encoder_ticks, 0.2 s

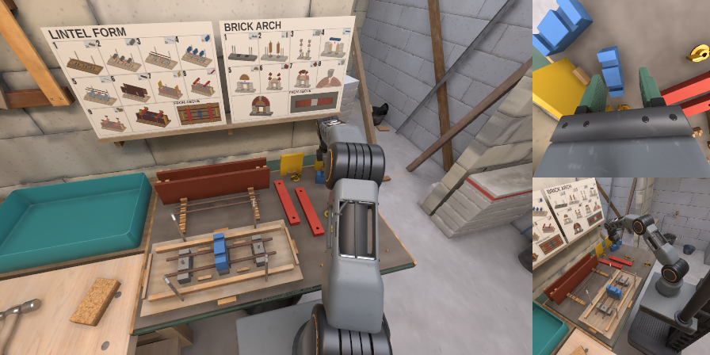R joints 19 48 66 -16 67 -82, 590 -232 109, -9 -24 -97, -93 36 0, 52. Torso joints 525. Base. Head -12 44. Camera 21 149 677, 70 -15 -69, -21 -98 0
2263,2589,2802,1868,2815,1117,52,525,0,0,2048,1912,2548

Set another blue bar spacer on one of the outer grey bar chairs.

2264,2638,2730,1870,2831,1108,52,525,0,0,2048,1912,2548
